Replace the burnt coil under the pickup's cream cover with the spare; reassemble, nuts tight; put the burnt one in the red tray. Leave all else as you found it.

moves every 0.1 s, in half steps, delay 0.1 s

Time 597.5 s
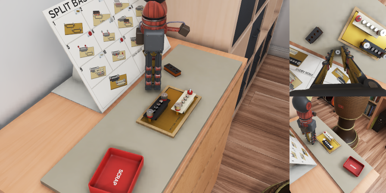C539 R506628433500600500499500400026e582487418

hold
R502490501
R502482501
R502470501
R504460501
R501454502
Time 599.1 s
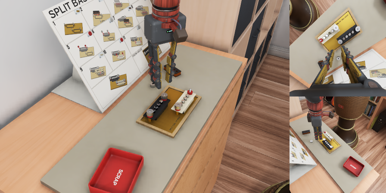C539 R513616419500600501405500468026e589476411

R524500457500604500500
R524502457500604500500
R522500456500606500500
R524498457500606500500
R523498461500602500500
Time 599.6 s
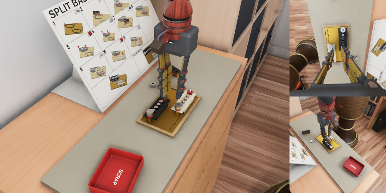C539 R519617407501600501420500561026e592473404

R517496469500586500500
R514498481498566499500
R508498492498538499500
R504498499
hold
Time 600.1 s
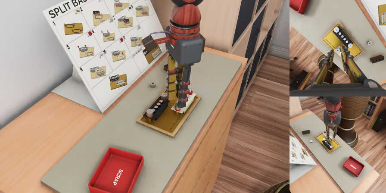C539 R522618401501600500469500595026e593472401

hold
R502504501
R502512501499500502481
R504514501
R504510501
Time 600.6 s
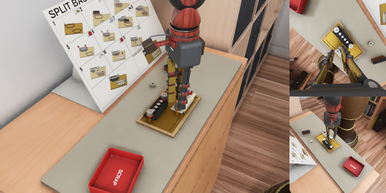C539 R522620401501600500469501595026e592473401

R502504501
hold
hold
Re484504498
hold
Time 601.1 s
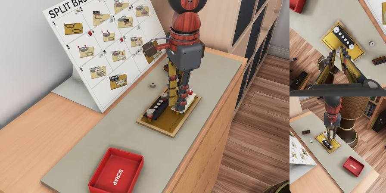C539 R522621401500600500469501595016e592474401

hold
R501496502500456500500
R501496502500410500500
R502496501500386500500
R502496501500380500500
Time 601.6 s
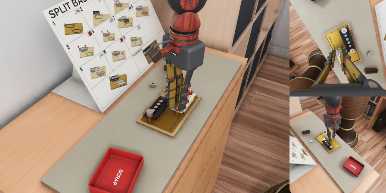C539 R522621401501600500432500574015e591474401

R502496501499380502500
R502496501498380501500
R502496501498380499500
R502496501498380499500
R502496501498380499500
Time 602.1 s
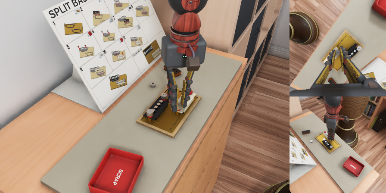C539 R522621401500600501408500460015e592473400

R502496501500380500500
R502496501500380500500
R502496499498380499500
R502496499498380499500
R502496499498380499500
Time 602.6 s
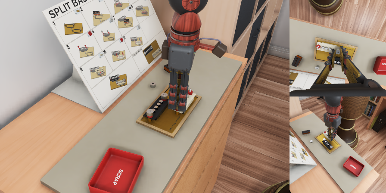C539 R522621401500600501496501400015e592473400

R504496499498380499500
R504496499498380499500
R504496499498380499500
R504496501498380499500
R504496501498380499500
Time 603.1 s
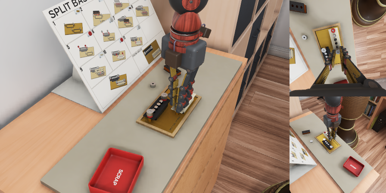C539 R521621401499600500583501444015e592473401

R504496501498380499500
R504496501500380500500
R504496501500380500500
R504496501500380500500
R504496501500380500500
